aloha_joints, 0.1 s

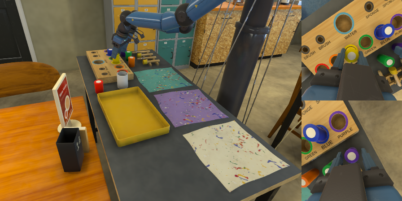R joints 30 6 94 6 -81 -18, 494 -427 51, 33 -7 -94, -20 -98 0, 59. L joints -43 41 46 -3 -67 10, 567 -225 86, 28 -19 -94, -55 -83 0, 40. Torso joints 717. Base. Camera 663 914 509, -23 -81 -54, -97 24 5
[-0.754, 0.716, 0.799, -0.057, -1.172, 0.180, 0.43, 0.524, 0.098, 1.645, 0.107, -1.412, -0.319, 0.63, 0.717, 0.000, 0.000, 0.000]

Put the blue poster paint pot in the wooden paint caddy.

[-0.754, 0.723, 0.769, -0.058, -1.149, 0.181, 0.37, 0.524, 0.098, 1.645, 0.107, -1.412, -0.319, 0.63, 0.717, 0.000, 0.000, 0.000]
